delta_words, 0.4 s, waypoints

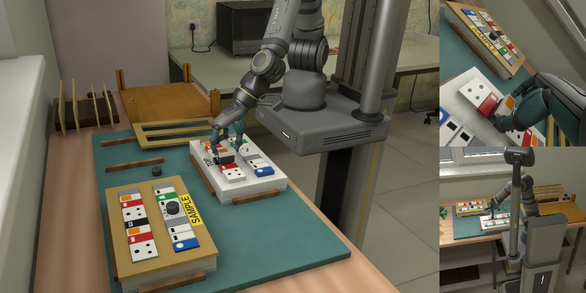R 13 418 788, -1 100 0, -93 -1 -36, 25, tips 13 13 104, 12 63 105, 6 38 53. Base. Camera 1321, 0 46 89, 100 0 0

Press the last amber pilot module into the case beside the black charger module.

R left 1 down 17 ccw 1 close 15t501516497i502484497m500500501 B500500500
